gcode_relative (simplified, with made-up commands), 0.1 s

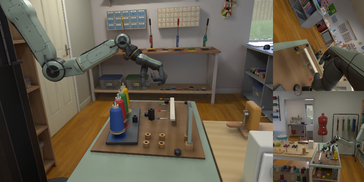R 651 183 1002, 20 -30 -93, 90 44 5, 21, tips 22 28 129, 23 83 131, 7 53 90, -13 48 79. Camera 846 -698 1282, -30 90 -31, 95 30 -4

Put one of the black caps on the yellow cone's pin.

G91 G1 X7.0 Y21.2 Z-8.1 A-1.5 B-0.7 C-0.3 S24.7
M100 (thumb) 0.3 1.7 -1.7
